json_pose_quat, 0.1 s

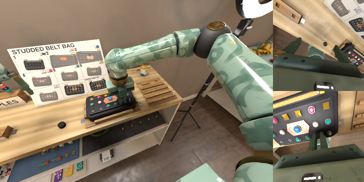R 498 -82 912, 0 1 -100, -1 -100 -1, 11. L 561 309 1021, 0 0 -100, 35 -94 0, 110. Base. Camera 182 -30 1282, 67 -27 -70, -37 -93 0
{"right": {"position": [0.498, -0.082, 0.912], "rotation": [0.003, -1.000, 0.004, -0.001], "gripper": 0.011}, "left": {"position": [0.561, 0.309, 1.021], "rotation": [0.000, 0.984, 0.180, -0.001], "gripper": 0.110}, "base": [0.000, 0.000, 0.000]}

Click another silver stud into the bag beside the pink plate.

{"right": {"position": [0.499, -0.083, 0.904], "rotation": [0.001, -1.000, 0.004, 0.001], "gripper": 0.007}, "left": {"position": [0.563, 0.309, 1.021], "rotation": [0.000, 0.984, 0.180, -0.002]}}
